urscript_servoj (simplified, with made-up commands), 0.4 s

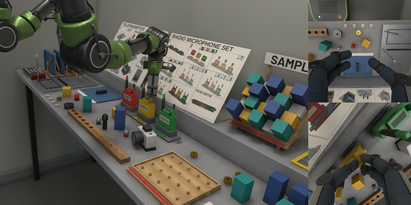R joints -20 11 86 17 -66 149, 544 -22 133, -5 -6 -100, -66 -75 8, 1, tips 0 -9 145, 12 10 147, -12 8 146. L joints 24 -13 136 -34 -99 -133, 328 399 272, 0 0 -100, 10 99 -1, 31, tips 0 25 145, 12 -23 147, -12 -24 146. Torso joints 824. Base. Camera -111 -848 501, 59 73 -36, 79 -60 8
right: servoj([-0.3551, 0.1992, 1.4990, 0.3054, -1.1512, 2.6051])
right: rq_move(254)
right: set_thumb([0.000, -0.009, 0.145])
right: set_index([0.012, 0.010, 0.147])
right: set_middle([-0.012, 0.008, 0.146])
left: servoj([0.4238, -0.2202, 2.3656, -0.5931, -1.7198, -2.3210])
left: rq_move(192)
left: set_thumb([0.000, 0.025, 0.145])
left: set_index([0.012, -0.023, 0.147])
left: set_middle([-0.012, -0.024, 0.146])
set_torso([0.824])
set_base([0.000, 0.000, 0.0000])

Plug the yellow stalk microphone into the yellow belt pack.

right: servoj([-0.3616, 0.2133, 1.4735, 0.2912, -1.1572, 2.6126])
right: rq_move(255)
right: set_thumb([0.000, -0.004, 0.143])
right: set_index([0.012, 0.004, 0.145])
right: set_middle([-0.012, 0.005, 0.145])
left: set_middle([-0.012, -0.023, 0.146])
